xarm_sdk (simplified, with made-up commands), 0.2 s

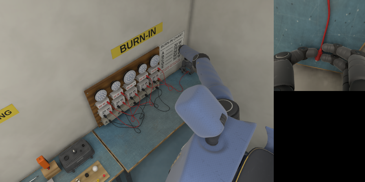R 635 -1059 3, -3 -11 -99, 100 -1 -3, 7, tips 0 -15 157, 15 15 158, -15 14 159. Base. Camera 8 395 1424, 47 -50 -73, -78 -61 -8
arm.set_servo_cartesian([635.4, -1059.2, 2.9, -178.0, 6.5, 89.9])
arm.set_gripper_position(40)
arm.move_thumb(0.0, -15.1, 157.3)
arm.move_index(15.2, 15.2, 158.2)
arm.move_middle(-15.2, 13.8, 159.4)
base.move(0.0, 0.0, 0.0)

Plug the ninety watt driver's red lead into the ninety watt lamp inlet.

arm.set_servo_cartesian([629.8, -1051.9, 27.3, -177.9, 6.9, 90.9])
arm.set_gripper_position(0)
arm.move_thumb(0.0, -5.1, 152.3)
arm.move_index(15.2, 7.2, 156.2)
arm.move_middle(-15.2, 5.4, 155.6)
